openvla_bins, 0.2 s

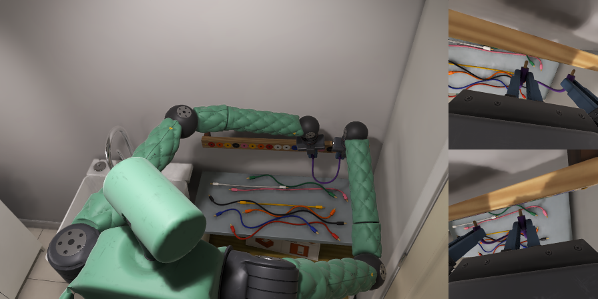R 495 28 1615, -1 44 90, 99 15 -7, 14. L 383 23 1635, 28 53 80, 96 -7 -29, 14. Camera 1534, -11 -67 -73

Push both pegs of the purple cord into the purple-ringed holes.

128 127 129 129 128 127 0 128 127 129 128 128 129 1
